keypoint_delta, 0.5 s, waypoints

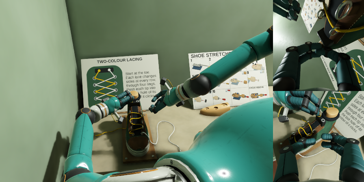R 44 452 794, -68 57 46, 45 -17 88, 13, tips 0 -15 129, 12 14 130, -12 14 131. L -45 445 851, 70 6 71, -45 81 37, 0, tips 0 0 127, 12 -1 130, -12 0 128. Base. Camera 613, -2 44 90, 100 5 0

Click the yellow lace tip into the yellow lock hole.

R500500500498502496502500504t500500500i500500501m500500500 L501502500497503502501496498t500509502i500493500m500491502 B500500500
